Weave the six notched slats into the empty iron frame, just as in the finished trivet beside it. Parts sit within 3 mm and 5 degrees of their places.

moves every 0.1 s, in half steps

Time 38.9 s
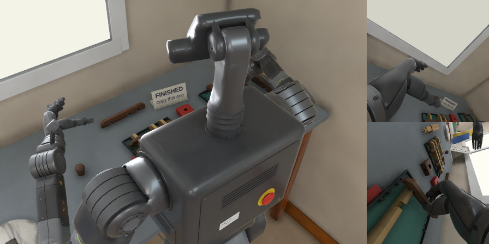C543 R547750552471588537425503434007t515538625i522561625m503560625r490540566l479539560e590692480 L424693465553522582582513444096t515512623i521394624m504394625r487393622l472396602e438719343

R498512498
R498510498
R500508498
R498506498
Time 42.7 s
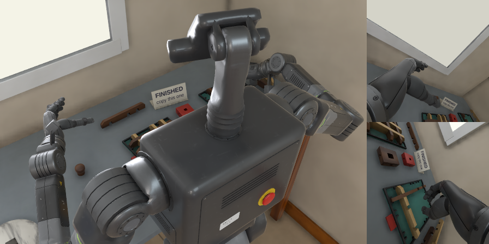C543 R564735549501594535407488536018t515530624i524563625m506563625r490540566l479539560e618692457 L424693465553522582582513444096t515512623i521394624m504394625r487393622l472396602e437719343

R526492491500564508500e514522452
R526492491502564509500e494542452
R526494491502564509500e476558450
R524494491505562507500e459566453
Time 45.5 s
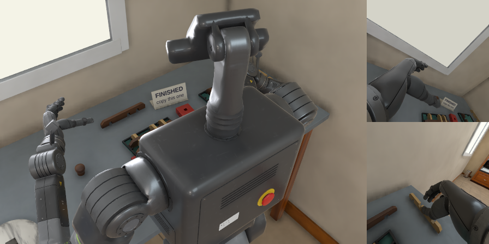C543 R601738533541587527584476452018t515530624i524563625m506563625r490540566l479539560e559719455 L424693465553522582582513444096t515512623i521394624m504394625r487393622l472396602e438719343

R521514486525556515500
R521516486525556515500
R519516488522550513500
R517520489518542512500
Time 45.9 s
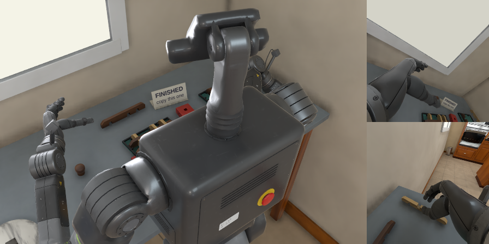C543 R605741531542587526562494422018t515530624i524563625m506563625r490540566l479539560e555714462 L424693465553522582582513444096t515512623i521394624m504394625r487393622l472396602e438719343

R510522492512530509500
R507522493509518506500
R503514496504508503500
hold
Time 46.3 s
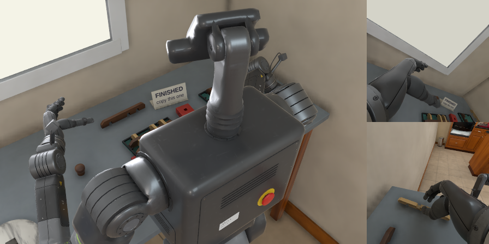C543 R607746530542587526552500415018t515530624i524563625m506563625r490540566l479539560e554713464 L424693465553522582582513444096t515512623i521394624m504394625r487393622l472396602e438719343

hold
hold
R500518500500500498500t500497500i500504500m500504500
R500540500
R500550498t500497500
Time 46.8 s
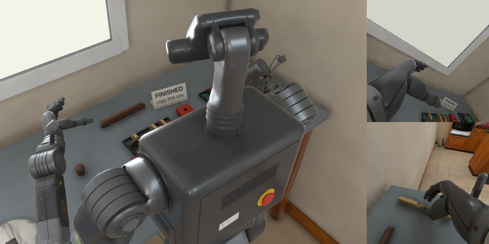C543 R607749530542587526552500415023t515528624i524566625m506566625r490540566l479539560e554713464 L424693465553522582582513444096t515512623i521394624m504394625r487393622l472396602e438719343

R500542498
R500528500
R498514500
R498504500
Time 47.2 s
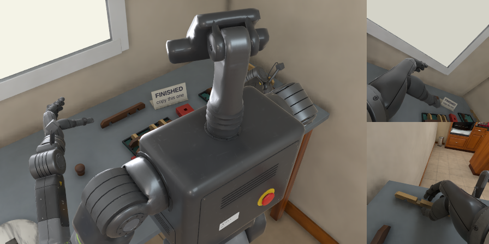C543 R607756530542587526552500415025t515527624i524567625m506567625r490540566l479539560e555713464 L424693465553522582582513444096t515512623i521394624m504394625r487393622l472396602e438719343

hold
hold
hold
Rt500506501i498497501m498496501
Ri498495500m498495500
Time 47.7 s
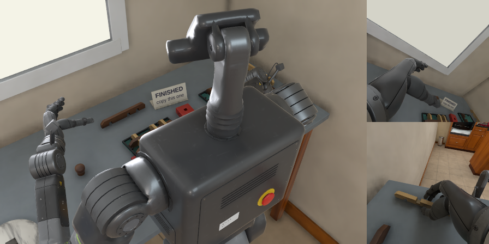C543 R607756530542587526552500415022t515529625i523566626m505566626r490540566l479539560e555713464 L424693465553522582582513444096t515512623i521394624m504394625r487393622l472396602e438719343

Rt500507500i498494499m498494499
Rt501510499i499493498m499493498
Rt502511498i500493498m500494498
Rt502509498i500494498m500494498
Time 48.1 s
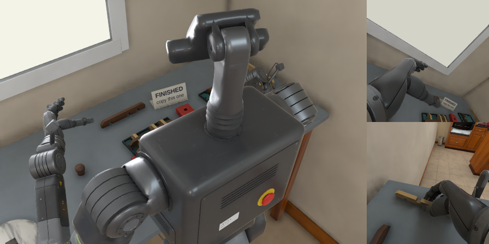C543 R607756530542587526552500415009t516536625i522560624m504559624r490540566l479539560e555713464 L424693465553522582582513444096t515512623i521394624m504394625r487393622l472396602e438719343

Rt502513496i500493498m501494497
Rt501514496i499493497
Rt500514496
Rt499514496
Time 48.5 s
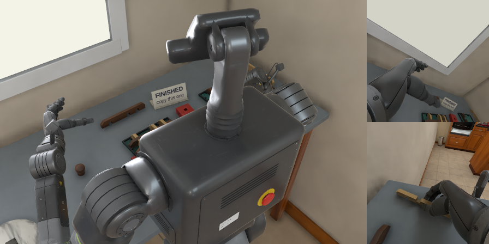C543 R607756530542587526552500415007t516537625i522559624m504558624r490540566l479539560e555713464 L424693465553522582582513444096t515512623i521394624m504394625r487393622l472396602e438719343

Rt499515495m500495498
Rt498515495
hold
R500486498
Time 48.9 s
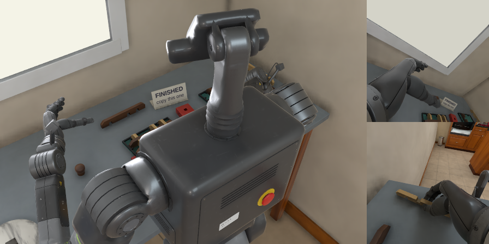C543 R607756530542587526552500415007t515537625i521559624m504559624r490540566l479539560e555713464 L424693465553522582582513444096t515512623i521394624m504394625r487393622l472396602e438719343

R500468498
R500440500
R498414500
R498410500
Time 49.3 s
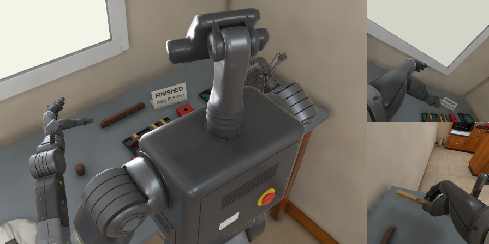C543 R607743530542587526552500415007t515537625i521559624m504559624r490540566l479539560e554712464 L424693465553522582582513444096t515512623i521394624m504394625r487393622l472396602e438719343

R500426498
R500452498
R500476498
hold
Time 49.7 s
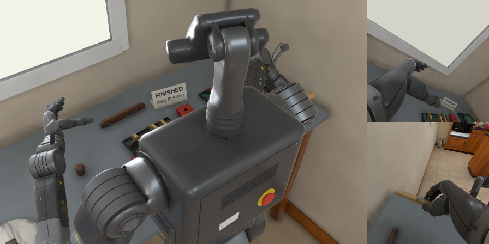C543 R607735530542587526552500415007t515537625i521559624m504559624r490540566l479539560e554711466 L424693465553522582582513444096t515512623i521394624m504394625r487393622l472396602e438719343

R500498500
hold
hold
B496496506
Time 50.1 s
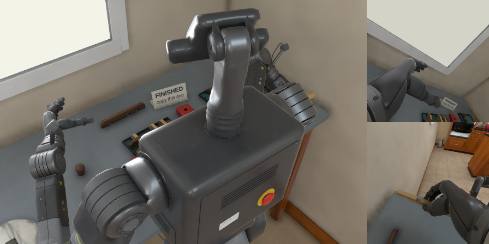C543 R607735530542587526552500415007t515537625i521559624m504559624r490540566l479539560e554711466 L424693465553522582582513444096t515512623i521394624m504394625r487393622l472396602e438719343

B488489517
B479480529
B472472540
B465465550
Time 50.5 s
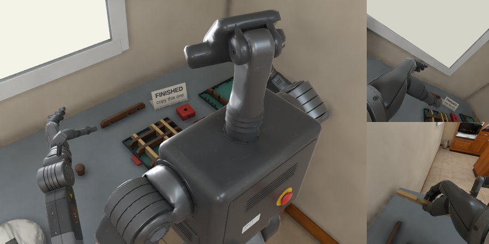C543 R605735535540587530560500420007t515537625i521559624m504559624r490540566l479539560e558711466 L429693453545522586586513451096t515512623i521394624m504394625r487393622l472396602e451719335

B460459559
B456455564
B454452568
B453451570
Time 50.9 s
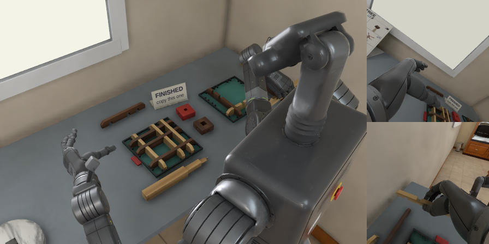C543 R601735546533587537574500433007t515537625i521559624m504559624r490540566l479539560e567711469 L444693432528522593594513469096t515512623i521394624m504394625r487393622l472396602e486719320

B454451570
B455454566
B458457561
B464463553
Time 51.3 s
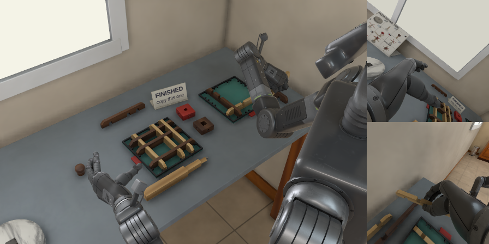C543 R596735555526587542585500448007t515537625i521559624m504559624r490540566l479539560e577711473 L463693414510522597598513487096t515512623i521394624m504394625r487393622l472396602e526719312

B470469545
B477477534
B484485523
B493494510
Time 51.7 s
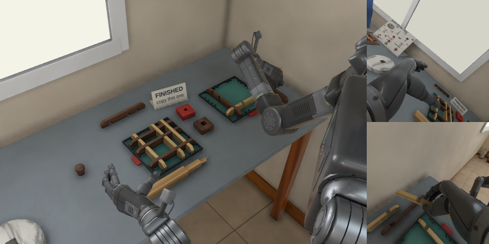C543 R593735560522587544590500456007t515537625i521559624m504559624r490540566l479539560e581711477 L472693407501522597599513496096t515512623i521394624m504394625r487393622l472396602e548719311

hold
hold
hold
hold
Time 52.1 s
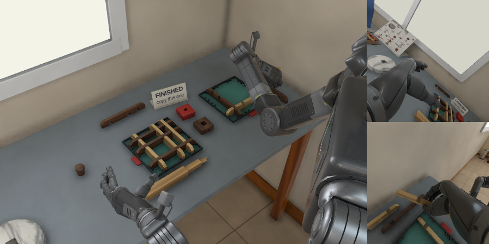C543 R591735559522587544590500456007t515537625i521559624m504559624r490540566l479539560e581711477 L471693407501522597599513496096t515512623i521394624m504394625r487393622l472396602e548719311

hold
hold
hold
hold
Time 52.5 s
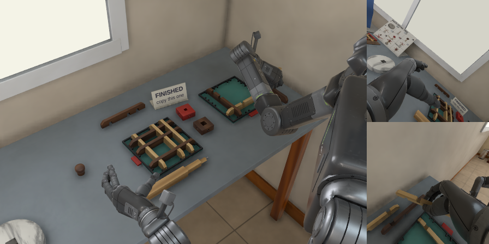C543 R592735560522587544590500456007t515537625i521559624m504559624r490540566l479539560e581711477 L472693407501522597599513496096t515512623i521394624m504394625r487393622l472396602e549719311

R494494499500492500500
R491492502500480500500
R489494504500468500500
R487494505502456502500
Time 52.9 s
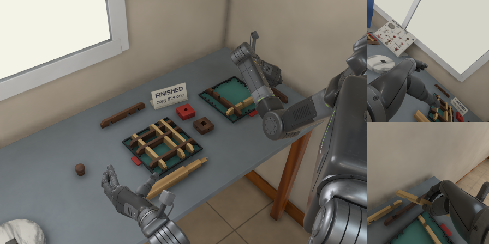C543 R590734560515587547596500470007t515537625i521559624m504559624r490540566l479539560e583713475 L472693407501522597599513496096t515512623i521394624m504394625r487393622l472396602e549719311

R485496505502446502500
R484498507502438500500
R484498509500436500500
R484498509500434502500e562528476
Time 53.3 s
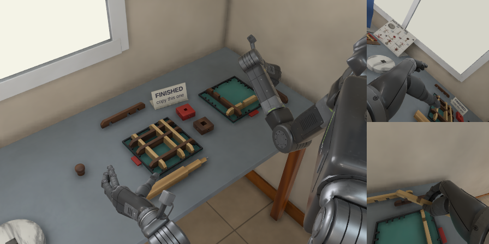C543 R586734562493587549599501513007t515537625i521559624m504559624r490540566l479539560e591719468 L472693407501522597599513496096t515512623i521394624m504394625r487393622l472396602e549719311

R481498510502436502500e591524494
R482500509502436500500e605518505
R482500509500434500500e595510505
R481500510498434502500e579504504
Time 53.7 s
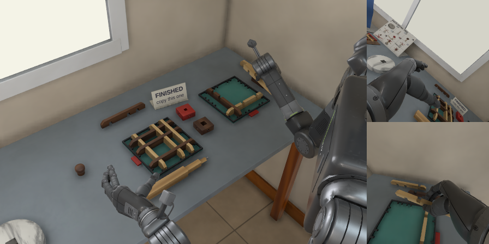C543 R582735564474587542586501551007t514537625i521559624m504559624r490540566l479539560e609723467 L472693407501522597599513496096t515512623i521394624m504394625r487393622l472396602e548719311

R479498512500434502500
R479498512500436502500
R479500512500436502500
R477500512498436502500
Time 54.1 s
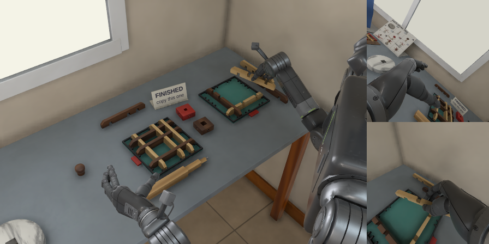C543 R576735566456587523550502587007t514537625i521559624m504559624r490540566l479539560e622722470 L472693407501522597599513496096t515512623i521394624m504394625r487393622l472396602e549719311

R477500512498434500500
R475500511500434500500e564468546
R471502510500434502500
R469502510498436502500
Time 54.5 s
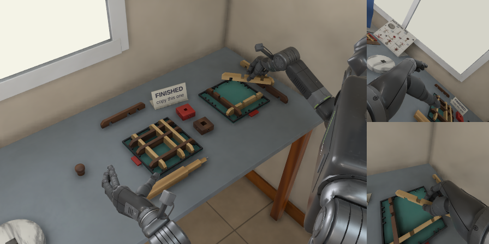C543 R570736567451587500505503600007t514537625i521559624m504559624r490540566l479539560e635716478 L472693407501522597599513496096t515512623i521394624m504394625r487393622l472396602e549719311

R467502510498436500500
R465504509498436500500
R463508509498436500500
R460510508498436500500
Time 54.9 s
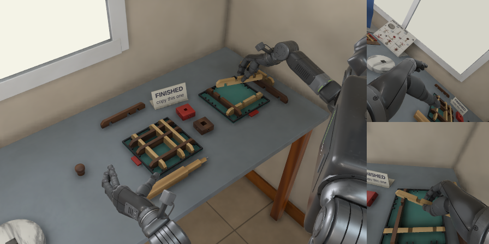C543 R563738567457587477461505592007t514537625i521559624m504559624r490540566l479539560e638707490 L472693407501522597599513496096t515512623i521394624m504394625r487393622l472396602e548719311

R462514504498442500500
R467518503498454500500
R475524501498468500500
R484526499500482500500
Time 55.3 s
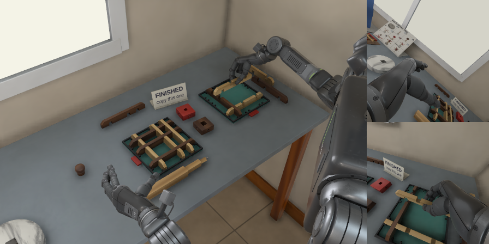C543 R558742568466587465437506577007t514537625i521559624m504559624r490540566l479539560e631701500 L472693407501522597599513496096t515512623i521394624m504394625r487393622l472396602e549719311

R494524499500492500500
R498516500
R500508500
hold
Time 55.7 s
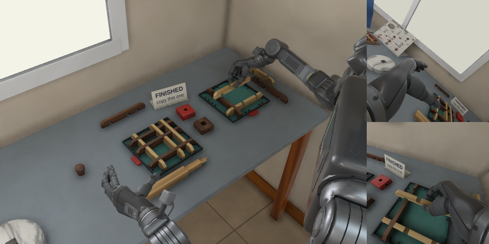C543 R557746568467587464434506575007t514537625i521559624m504559624r490540566l479539560e628701500 L472693407501522597599513496096t515512623i521394624m504394625r487393622l472396602e549719311

R498498498
hold
hold
hold
R500502500
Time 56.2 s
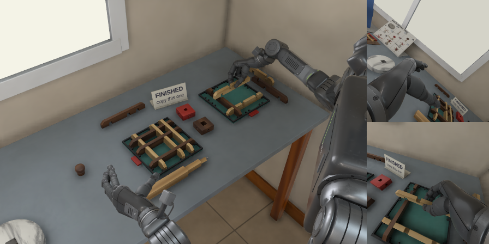C543 R557746567467587464434506575007t514537625i521559624m504559624r490540566l479539560e628701500 L472693407501522597599513496096t515512623i521394624m504394625r487393622l472396602e549719311

R498508502
R498512502498500500500
R498514500
R500516500
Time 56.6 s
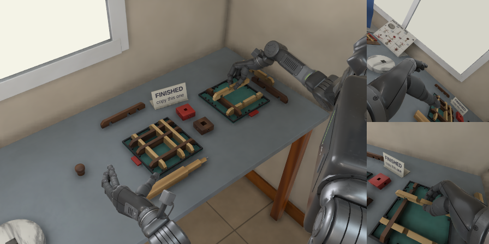C543 R557749568467587463434507575007t514537625i521559624m504559624r490540566l479539560e626701500 L472693407501522597599513496096t515512623i521394624m504394625r487393622l472396602e549719311

R500516498
R498514498
R498514498
R500512500
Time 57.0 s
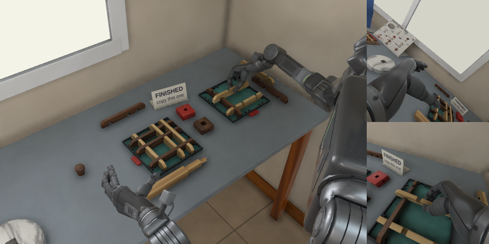C543 R557752568467587463434507575007t514537625i521559624m504559624r490540566l479539560e625702500 L472693407501522597599513496096t515512623i521394624m504394625r487393622l472396602e549719311

R500508500
R498506498
R498506498
R498510498
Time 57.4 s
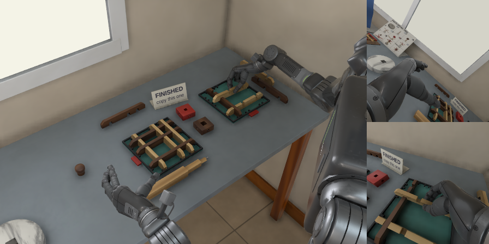C543 R557754568467587463434506575007t514537625i521559624m504559624r490540566l479539560e624702500 L472693407501522597599513496096t515512623i521394624m504394625r487393622l472396602e548719311

R498512498500500498500
R498506498
hold
hold
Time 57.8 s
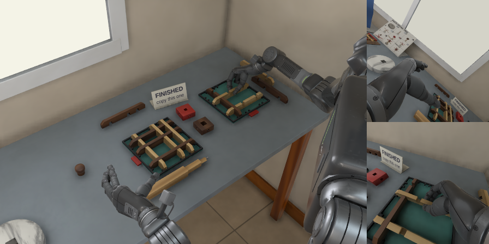C543 R557755568467587464434507575007t514537625i521559624m504559624r490540566l479539560e624703500 L472693407501522597599513496096t515512623i521394624m504394625r487393622l472396602e549719311

Rt499504499i500497499m500497499
Rt500499500i500499500m500499500
R500498498i500501500m500501500
Rt500499500i500502500m500502500
Rt500499500i500503500m500503500
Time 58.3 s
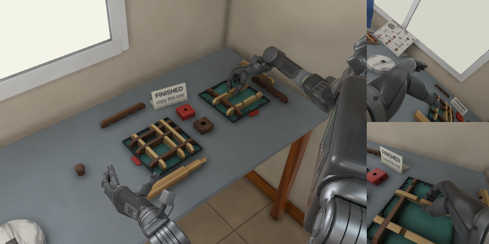C543 R557755568467587463434507575011t514535625i522561624m504561624r490540566l479539560e624703500 L472693407501522597599513496096t515512623i521394624m504394625r487393622l472396602e549719311

Rt500498500i500503500
Rm500502500
Rt500495499i500502500m501501500
Ri501502501m501500501
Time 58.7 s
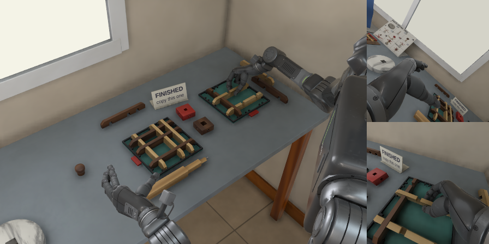C543 R557755568467587463434507575015t514533625i522563624m504563624r490540566l479539560e624703500 L472693407501522597599513496096t515512623i521394624m504394625r487393622l472396602e548719311

Rt501497499i502501501m502500501
Ri502499501
Rt501500500
hold
hold
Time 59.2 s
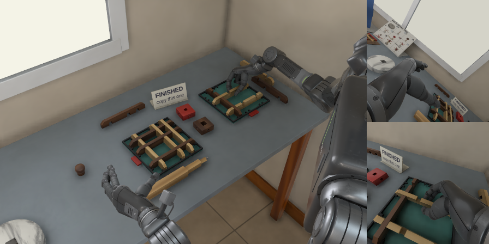C543 R557755568467587463434507575019t515530624i524563625m506563625r490540566l479539560e624703500 L472693407501522597599513496096t515512623i521394624m504394625r487393622l472396602e549719311

R498480500
R500462498500502500500
R506438499504508499500
R515426499509518498500
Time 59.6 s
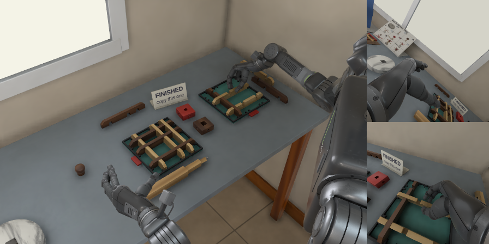C543 R557749568467588465436506576019t515530624i524563625m506563625r490540566l479539560e627702500 L472693407501522597599513496096t515512623i521394624m504394625r487393622l472396602e549719311

R529428500513536497500
R541444498517550495500e561524453
R547462498517560497500
R549472500516564501500
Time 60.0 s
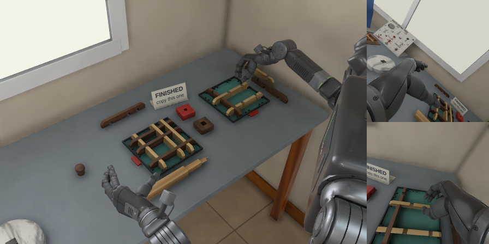C543 R565737569461591486463498593019t515530624i524563625m506563625r490540566l479539560e639706491 L472693407501522597599513496096t515512623i521394624m504394625r487393622l472396602e548719311

R551482502514564503500
R552488505511564504500
R552494505507566507500
R554498505504566509500
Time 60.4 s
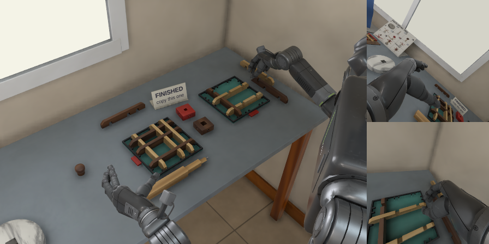C543 R576734571457590513508490599019t515530624i524563625m506563625r490540566l479539560e638715478 L472693407501522597599513496096t515512623i521394624m504394625r487393622l472396602e548719311

R556502505500566508500
R556508505498564508500
R558514506494566509500
R556522507492564509500
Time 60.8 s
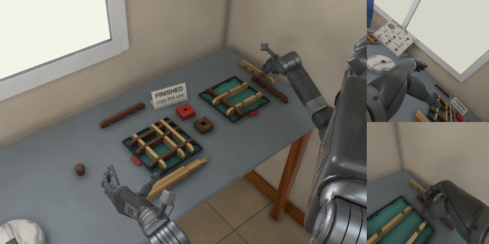C543 R588735573461587531551492586019t515530624i524563625m506563625r490540566l479539560e628722470 L472693407501522597599513496096t515512623i521394624m504394625r487393622l472396602e548719311

R551532509490558508500
R542542507491546504500
R526542503491530502500
R512536502496516501500
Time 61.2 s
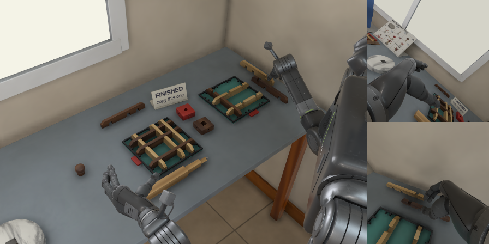C543 R597742575469587538576500564019t515530624i524563625m506563625r490540566l479539560e618723469 L472693407501522597599513496096t515512623i521394624m504394625r487393622l472396602e548719311

R504522501498506500500
hold
hold
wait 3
R496498499
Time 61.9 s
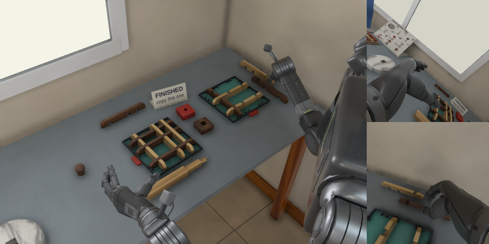C543 R598745575470588538578500562019t515530624i524563625m506563625r490540566l479539560e618723469 L472693407501522597599513496096t515512623i521394624m504394625r487393622l472396602e548719311

hold
hold
hold
R498522498t500497500i500504500m500504500e507500495
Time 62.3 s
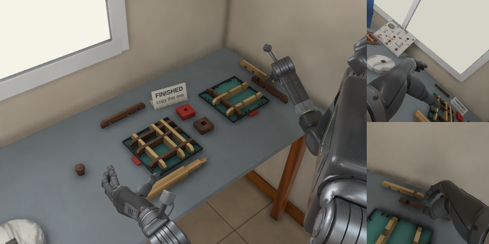C543 R598745576470588538578500562019t515530624i524563625m506563625r490540566l479539560e617723469 L472693407501522597599513496096t515512623i521394624m504394625r487393622l472396602e548719311

R500544498
R500552498m500503500
R500542498
R498528498
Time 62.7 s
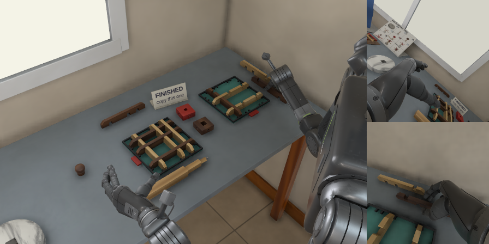C543 R598754575470588537578500563025t515527624i524567625m506567625r490540566l479539560e618723467 L472693407501522597599513496096t515512623i521394624m504394625r487393622l472396602e549719311

R498514498
R498504500
hold
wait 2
Rt500506500i498497500m498496500
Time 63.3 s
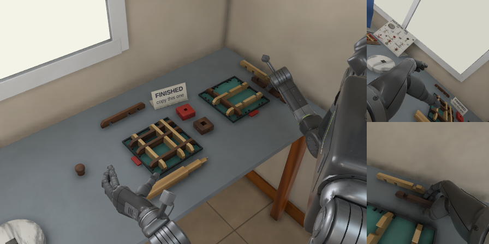C543 R598757575470588538578500562025t515527624i524567625m506567625r490540566l479539560e618724467 L472693407501522597599513496096t515512623i521394624m504394625r487393622l472396602e549719311

Ri498495500m498495499
Rt500507500i499495499m498494498
Rt501508500i499494499m499494498
Rt501508499i499494498m500495498
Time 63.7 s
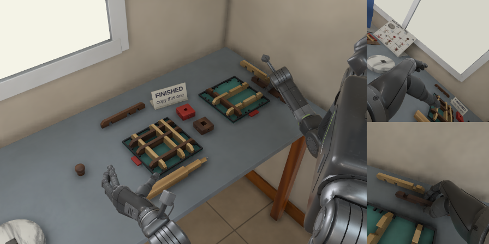C543 R598757575470588538578500562012t515534624i522562624m504561624r490540566l479539560e618724467 L472693407501522597599513496096t515512623i521394624m504394625r487393622l472396602e549719311

Rt502509499i499495499m500495499
Rt501512497i500494498
Rt501514496
Rt500514496
